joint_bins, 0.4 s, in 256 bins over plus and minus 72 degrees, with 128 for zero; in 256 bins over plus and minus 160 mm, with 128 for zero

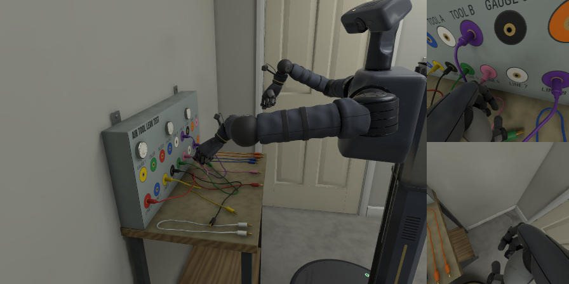R joints 55 70 -35 119 79 -96 91, 466 -302 1050, -8 52 -85, 70 -58 -42, 11, tips 17 28 106, 17 66 108, 6 43 74, -10 40 66, -22 39 60. L joints 82 18 -99 83 42 -84 133, 654 71 890, 28 -21 -94, -61 -79 0, 3, tips 18 -34 104, 18 -60 106, 6 -43 73, -10 -40 65, -22 -39 58. Torso joints 682. Base. Camera 170 988 1369, 40 -85 -35, -91 -41 -5

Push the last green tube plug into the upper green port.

128 128 128 128 128 128 128 29 128 128 128 128 128 128 128 128 128 128 128 128 128 128 128 124 121 128 125 128 122 133 29 128 128 128 128 128 128 128 128 128 127 128 128 128 128 129 128 128 128 128
